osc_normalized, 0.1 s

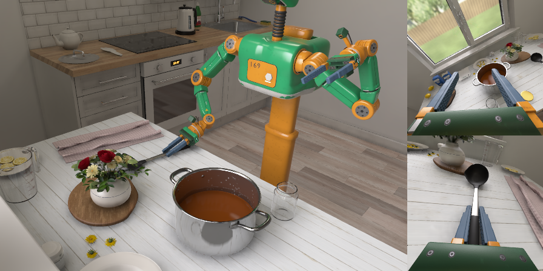R 416 -221 14, 92 -14 -37, -10 -99 11, 18. L 293 302 435, 95 -16 -28, -25 -92 -31, 80. Camera 1197 712 742, -64 -60 -47, -70 72 3

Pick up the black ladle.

[0.001, 0.015, 0.030, 0.000, 0.004, -0.028, 1.00, 0.002, -0.003, 0.000, 0.000, 0.000, 0.000, -1.00]
